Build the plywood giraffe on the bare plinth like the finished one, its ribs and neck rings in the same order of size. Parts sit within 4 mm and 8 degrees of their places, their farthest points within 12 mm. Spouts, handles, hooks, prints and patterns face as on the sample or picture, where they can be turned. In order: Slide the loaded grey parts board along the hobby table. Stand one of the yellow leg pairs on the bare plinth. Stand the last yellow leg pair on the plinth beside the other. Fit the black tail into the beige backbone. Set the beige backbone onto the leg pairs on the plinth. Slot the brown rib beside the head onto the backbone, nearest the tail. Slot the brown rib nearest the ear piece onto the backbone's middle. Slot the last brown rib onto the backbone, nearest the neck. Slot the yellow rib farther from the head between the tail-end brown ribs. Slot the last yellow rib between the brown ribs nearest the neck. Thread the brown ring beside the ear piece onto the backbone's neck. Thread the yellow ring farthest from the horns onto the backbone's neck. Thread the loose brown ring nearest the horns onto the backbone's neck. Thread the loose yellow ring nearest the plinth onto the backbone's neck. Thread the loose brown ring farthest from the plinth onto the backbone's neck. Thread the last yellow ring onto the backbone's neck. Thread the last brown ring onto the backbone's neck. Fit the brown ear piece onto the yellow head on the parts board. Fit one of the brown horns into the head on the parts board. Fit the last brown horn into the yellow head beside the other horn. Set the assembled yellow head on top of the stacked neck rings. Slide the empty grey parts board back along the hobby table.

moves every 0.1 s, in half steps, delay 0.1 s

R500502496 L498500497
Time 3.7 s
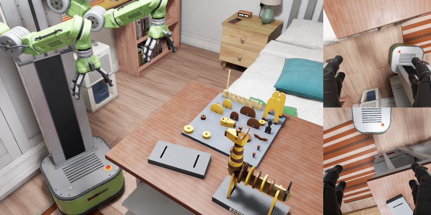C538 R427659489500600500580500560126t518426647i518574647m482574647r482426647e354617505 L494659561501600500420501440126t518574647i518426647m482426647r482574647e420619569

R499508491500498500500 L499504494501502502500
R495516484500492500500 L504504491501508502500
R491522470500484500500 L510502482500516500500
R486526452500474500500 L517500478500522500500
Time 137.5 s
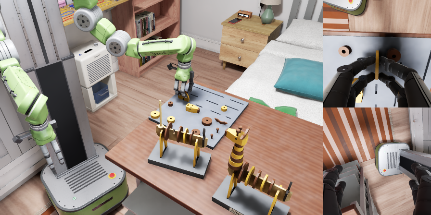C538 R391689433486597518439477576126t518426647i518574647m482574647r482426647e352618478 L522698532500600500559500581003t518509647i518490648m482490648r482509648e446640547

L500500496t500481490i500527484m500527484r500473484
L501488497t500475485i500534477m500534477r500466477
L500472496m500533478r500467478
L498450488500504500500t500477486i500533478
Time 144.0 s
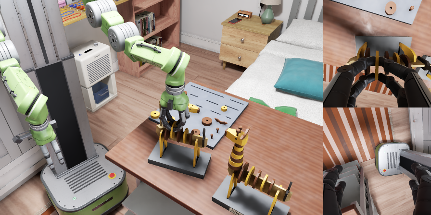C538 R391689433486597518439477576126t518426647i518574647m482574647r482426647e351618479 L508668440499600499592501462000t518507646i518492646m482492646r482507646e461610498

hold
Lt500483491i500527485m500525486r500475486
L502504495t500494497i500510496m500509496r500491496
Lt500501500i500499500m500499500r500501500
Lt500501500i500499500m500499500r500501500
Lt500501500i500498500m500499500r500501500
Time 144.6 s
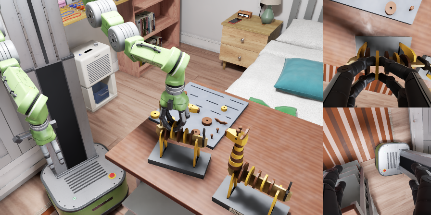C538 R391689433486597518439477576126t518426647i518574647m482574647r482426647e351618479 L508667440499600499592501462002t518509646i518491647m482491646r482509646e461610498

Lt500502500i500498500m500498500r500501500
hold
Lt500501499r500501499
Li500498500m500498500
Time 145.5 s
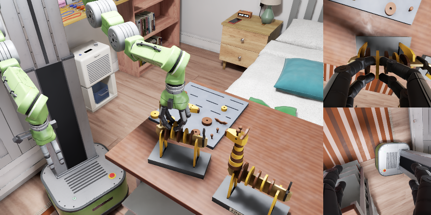C538 R391689433486597518439477576126t518426647i518574647m482574647r482426647e351618479 L508666440499600499592501462008t518511646i518488646m482488646r482511646e461610498

L502488495m500504500
Lt500496500i500505500m500505500r500495500
L502502495t500495500i500505500m500506500r500495500
Lt500495498i500507497m500507497r500493497
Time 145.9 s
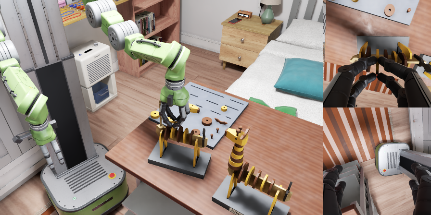C538 R391689433486597518439477576126t518426647i518574647m482574647r482426647e351618479 L508663440499600499592501462000t518508647i518493647m482492647r482507647e461609498

L502506495t500486493i500521489m500521489r500479489
L502512495t500477487i500532479m500532479r500468479
L502518495i500531480r500469480
L502528495t500479488i500530481m500529481r500470481
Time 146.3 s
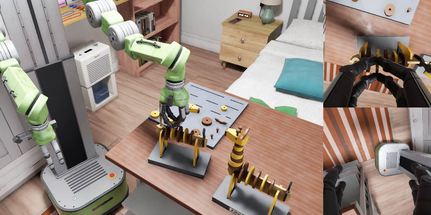C538 R391689433486597518439477576126t518426647i518574647m482574647r482426647e351618479 L508664440499600499592501462000t518505646i518495646m482495646r482505646e461609498

L503534494t500477486i500533477m500533478r500467478
L503528494
L502522495
L500524496i500533478
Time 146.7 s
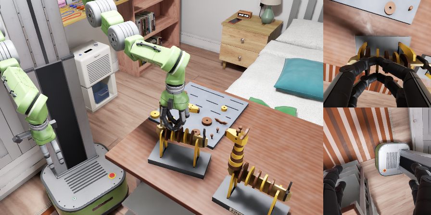C538 R390689433486597518439477576126t518426647i518574647m482574647r482426647e351618479 L508667440499600499592500462000t518505646i518495646m482495646r482505646e461610497

hold
L502516495
L502506495t500478486m500532478
L503498494t500485491i500524486m500523486r500477486
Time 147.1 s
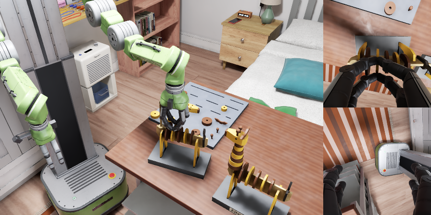C538 R390689433486597518439477576126t518426647i518574647m482574647r482426647e352618479 L508667440499600499592500462000t518505646i518495646m482495646r482505646e461610497

L503492494t500500498i500505496m500504496r500496496
L502490495t500510500i500490500m500490500r500510500
Lt500510501i500489501m500489501r500511501
hold
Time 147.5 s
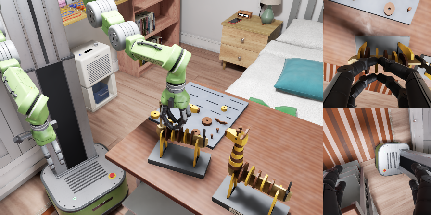C538 R391689433486597518439477576126t518426647i518574647m482574647r482426647e351618479 L509665440499600499592501462003t518510645i518492645m482491645r482509645e461609497

hold
L501492493
L503474494
L503448494i500499500
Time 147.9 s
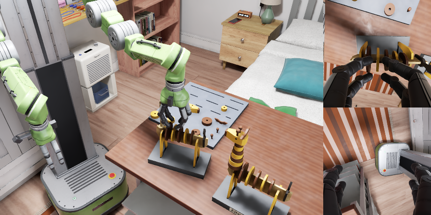C538 R390689433486597518439477576126t518426647i518574647m482574647r482426647e351618479 L508663440499600499592501462015t518516647i518485647m482484647r482516647e461609497

L502426495t500503500i500497500m500498500r500503500
L502414495t500508500i500492500m500492500r500508500
L503414498500498500500t500513500i500487500m500487500r500513500
L510434506501490497500t500516500i500483500m500483500r500517500
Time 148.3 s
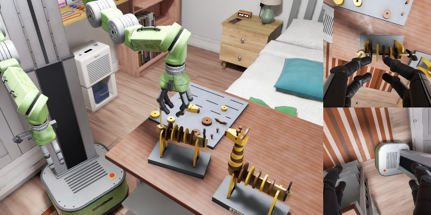C538 R391689433486597518439477576126t518426647i518574647m482574647r482426647e351618479 L508646440499600499592500462026t518521647i518480647m482480647r482520647e461602496

L518462515499480494500t500513500i500486500m500486500r500514500
L524496523497472490500
L528520530494468490500
L530538534494466490500
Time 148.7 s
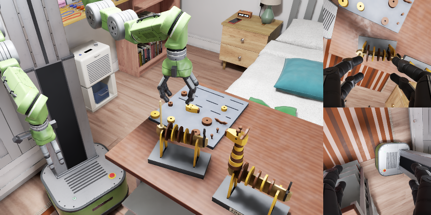C538 R391689433486597518439477576126t518426647i518574647m482574647r482426647e351618479 L512639444505600497597494477055t518536647i518465647m482465647r482536647e461599499

L532544533494464490500
L532548533491464489500
L531548531491464489500
L530548534490464490500
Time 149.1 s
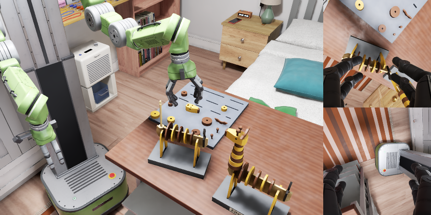C538 R391689433486597518439477576126t518426647i518574647m482574647r482426647e351618479 L519648452514599493599486504057t518536647i518464647m482464647r482536647e460610506

L530548534490466490500
L530548534488466491500
L529548532488466491500
L530550534487466489500
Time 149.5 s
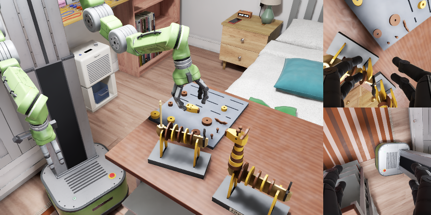C538 R391689433486597518439477576126t518426647i518574647m482574647r482426647e351618479 L526657460523597490593481530057t518536647i518464647m482464647r482536647e458620513

L530550534485466490500
L528548535485466490500
L528548535484466493500
L530550534484466493500
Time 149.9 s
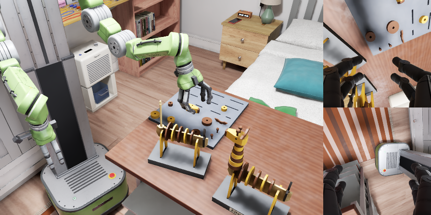C538 R391689433486597518439477576126t518426647i518574647m482574647r482426647e351618479 L532667468533593487581479555057t518536647i518464647m482464647r482536647e455628521

L530548534482468492500
L530550534482468492500
L528548535482468492500
L528548535480468493500
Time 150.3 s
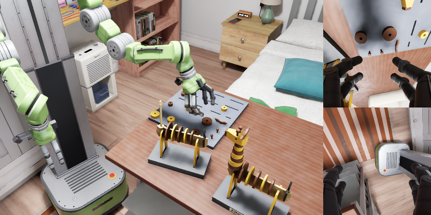C538 R391689433486597518439477576126t518426647i518574647m482574647r482426647e351618479 L539677476541590484564484575057t518536647i518464647m482464647r482536647e452634528

L527546533479470491500
L526546531480472493500
L526542529483474494500
L520540523485480494500
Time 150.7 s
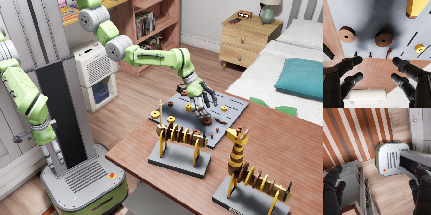C538 R391689433486597518439477576126t518426647i518574647m482574647r482426647e351618479 L545685483549585481547493588057t518536647i518464647m482464647r482536647e449639534

L516536516488484495500
L508530507492490498500
L503522501
L501514497
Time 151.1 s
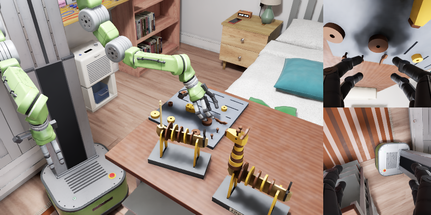C538 R391689433486597518439477576126t518426647i518574647m482574647r482426647e351618479 L548692487553582479536500593057t518536647i518464647m482464647r482536647e448642536

hold
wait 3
L499502498
L497502499
hold
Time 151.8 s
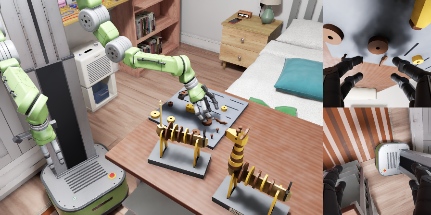C538 R391689433486597518439477576126t518426647i518574647m482574647r482426647e351618479 L548693487553582479536500593057t518536647i518464647m482464647r482536647e448642537

hold
hold
L500518496
L500532496
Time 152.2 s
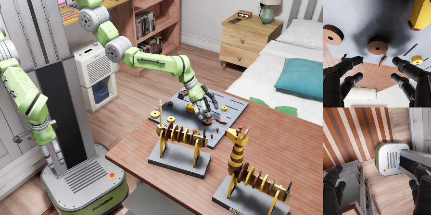C538 R391689433486597518439477576126t518426647i518574647m482574647r482426647e351618479 L548693488554582479536500593057t518536647i518464647m482464647r482536647e447642537

L500540496
L500536496t500497500i500503500m500503500r500497500
L499528498t500491500i500509500m500508500r500492500
L499516498t500488500i500512500m500512500r500488500
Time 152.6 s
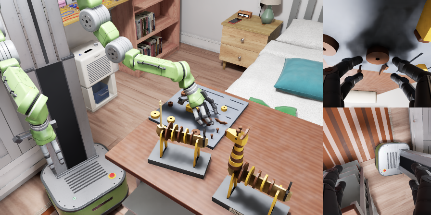C538 R391689433486597518439477576126t518426647i518574647m482574647r482426647e351618479 L548701487553582479536500593054t518535647i518465647m482465647r482535647e448643537

L498508497t500498500i500503500m500503500r500497500
Lt500496498i500507498m500507498r500493498
Lt500492497i500513496m500510497r500490497
L501502497t500490497i500514496m500512497r500488497
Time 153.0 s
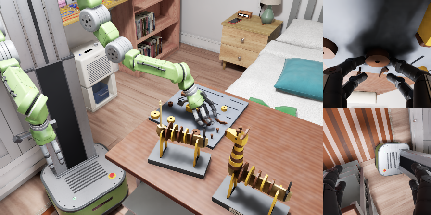C538 R391689433486597518439477576126t518426647i518574647m482574647r482426647e351618479 L548702487553582479536500593042t518529646i518471646m482474646r482526646e448643537

L501490497t500489498i500514497m500509498r500491498
L500474496i500514497
L496450493
L489426488500498500500
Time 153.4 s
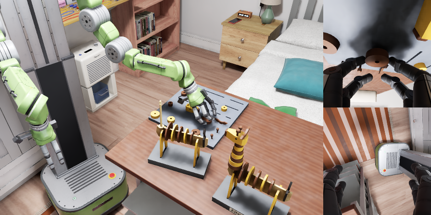C538 R391689433486597518439477576126t518426647i518574647m482574647r482426647e352618479 L548698487554582479536500593041t518528646i518471646m482484643r482516643e447643537

L474416473503496501500
L458416457503494501500
L447420447501492502500
L442424445501492502500
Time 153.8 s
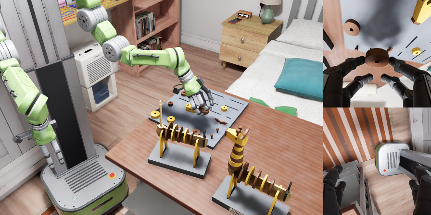C538 R391689433486597518439477576126t518426647i518574647m482574647r482426647e351618479 L542680482554582481533500594041t518528646i518471646m482485643r482515643e445641535

L441424444501492502500
L441426444501492502500
L443426443500492500500
L443424443500492500500
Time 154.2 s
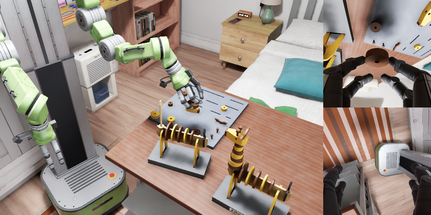C538 R391689433486597518439477576126t518426647i518574647m482574647r482426647e352618479 L529663471555582484527500596041t518528646i518471646m482485643r482515643e443637530

L442424441501492502500
L440426442501492502500
L440428442501492502500
L439430440500490500500
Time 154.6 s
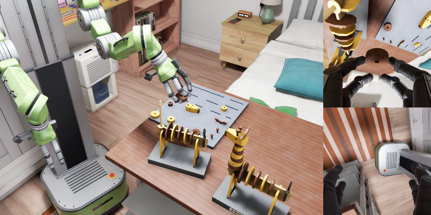C538 R391689433486597518439477576126t518426647i518574647m482574647r482426647e352618479 L516646460556582488521500598041t518528646i518471646m482485643r482515643e441631522

L442440441500490500500
L444454444501492502500
L449474450501494502500
L459490459500494500500
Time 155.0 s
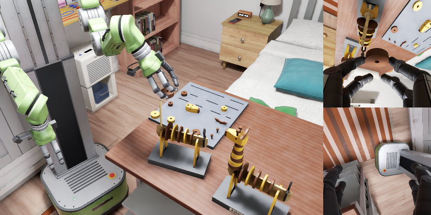C538 R391689433486597518439477576126t518426647i518574647m482574647r482426647e352618479 L504634449557582491515500599041t518528646i518471646m482485643r482515643e439622511

L474504471
L488510482
L494510490
hold
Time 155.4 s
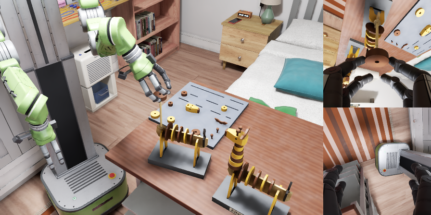C538 R391689433486597518439477576126t518426647i518574647m482574647r482426647e351618479 L499634444557582493513500599041t518528646i518471646m482485643r482515643e436620508

hold
hold
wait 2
L503504494
hold
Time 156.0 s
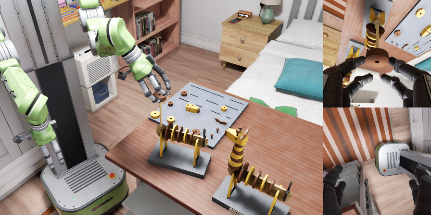C538 R391689433486597518439477576126t518426647i518574647m482574647r482426647e351618479 L499634444557582492513500599041t518528646i518471646m482485643r482515643e436620508

hold
hold
L500510496
L502518495
L502522495
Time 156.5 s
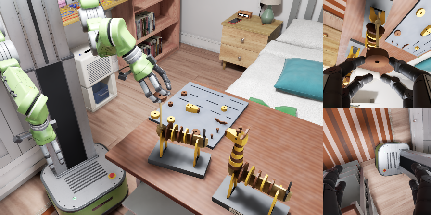C538 R391689433486597518439477576126t518426647i518574647m482574647r482426647e351618479 L499634444557582492513500599041t518528646i518471646m482485643r482515643e436620508

L502526495
L500548496
L500572496
L500584496
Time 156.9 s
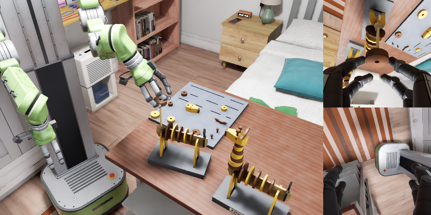C538 R391689433486597518439477576126t518426647i518574647m482574647r482426647e351618479 L499641444557582492513500599041t518528646i518471646m482485643r482515643e436623509

L502586495
L500586496
L500582496t500493498i500512497
L500556496t500498499i500504499
